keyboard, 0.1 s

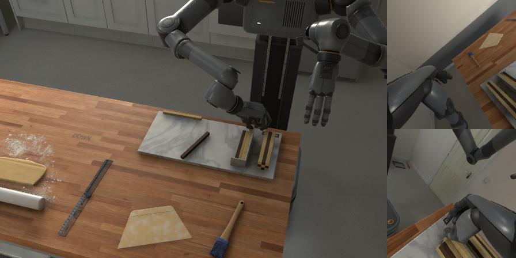R 202 1008 1064, 20 98 2, 97 -20 10, 19, tips 18 29 123, 25 64 124, 6 64 124, -13 40 66. L 336 808 931, 0 100 0, 27 0 96, 96, tips 17 13 122, 29 -106 123, 6 -107 125, -18 -107 121. Base. Camera 1979, -1 69 72, 100 2 0

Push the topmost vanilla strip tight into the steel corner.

R> d1 r2 w2 x1
